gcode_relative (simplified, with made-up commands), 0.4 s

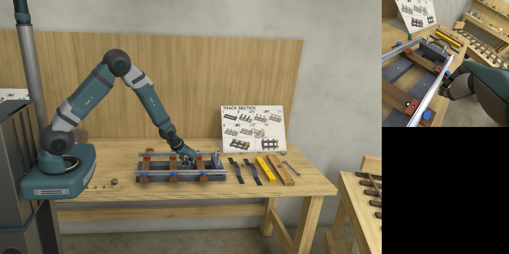R 538 237 119, -12 27 -96, 99 0 -12, 0, tips 14 41 124, 17 52 126, 7 44 68. Base. Camera 423 -922 781, 11 92 -37, 99 -10 4

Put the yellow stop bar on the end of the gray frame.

M100 (base) 102.1 0.0 0.0
